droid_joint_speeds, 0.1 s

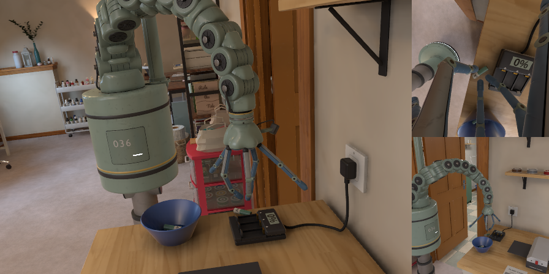R joints -15 20 -24 17 29 16 77, 411 335 59, 0 -1 -100, 78 -63 0, 21, tips 0 -17 192, 139 -45 165, 10 14 191, -10 14 192, -137 -45 166. Torso joints 325. Camera 1218 210 488, -95 4 -31, 8 99 -11

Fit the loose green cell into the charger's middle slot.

[0.00, 0.00, 0.00, 0.00, 0.01, 0.00, 0.00, 0.88, 0.000, 0.000, 0.000, 0.000, 0.000, 0.000, 0.000, 0.000, 0.000, 0.000, 0.000, 0.000, 0.000, 0.000, 0.000, 0.000]
